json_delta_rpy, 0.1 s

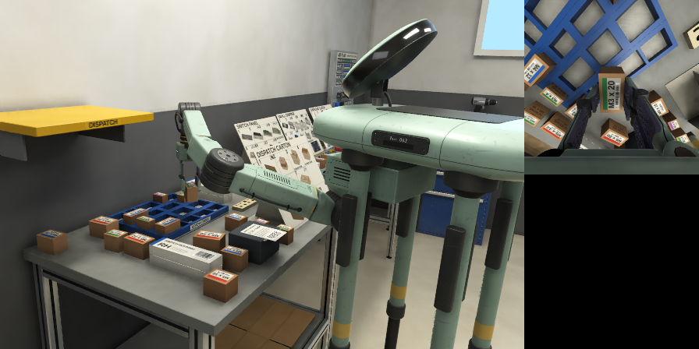R 736 166 140, 0 -1 -100, -38 -92 1, 35. Base. Camera -405 926 553, 70 -67 -26, -68 -73 4

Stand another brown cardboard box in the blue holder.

{"arm": {"position": {"x": 9.0, "y": 0.8, "z": 0.2}, "rotation": {"roll": 0.2, "pitch": -0.2, "yaw": -3.7}, "grip": 0.23}}
